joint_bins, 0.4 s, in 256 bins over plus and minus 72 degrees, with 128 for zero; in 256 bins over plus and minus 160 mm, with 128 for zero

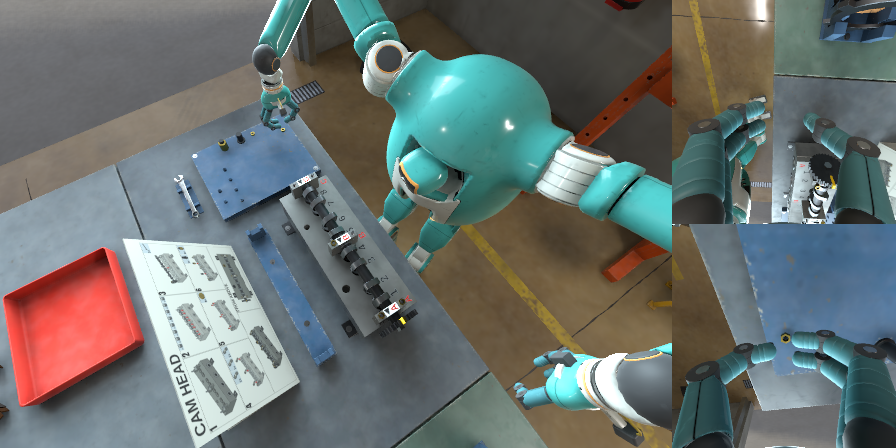R joints 83 135 -100 131 98 -61 30, 199 -503 42, 0 1 -100, 93 -36 -1, 15, tips 0 -16 130, 12 16 130, -12 16 130. L joints 133 100 -107 109 -67 94 17, 384 391 227, -1 1 -100, 97 -26 -1, 42, tips 0 31 145, 12 -29 146, -12 -29 147. Torso joints 470. Base. Camera 597 123 822, -29 -29 -91, -68 73 -1

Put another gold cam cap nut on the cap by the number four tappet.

127 127 123 126 126 133 126 30 128 128 128 128 128 128 128 128 128 128 128 128 128 128 128 128 86 128 128 128 128 128 128 128 128 128 128 128 128 128
